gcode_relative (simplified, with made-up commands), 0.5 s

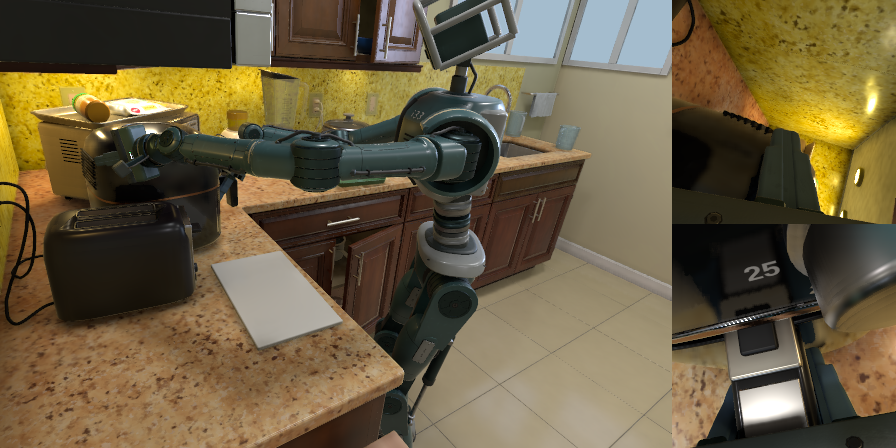R 664 -16 100, 39 42 -82, 73 -68 0, 36. L 793 272 268, 94 -18 -30, 28 -10 95, 0. Base. Camera 215 1058 549, 7 -90 -42, -99 -11 8

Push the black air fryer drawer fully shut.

T1 G91 G1 X0.0 Y0.0 Z0.0 A0.0 B0.0 C0.0 S25.9
T2 G91 G1 X0.7 Y1.2 Z-0.6
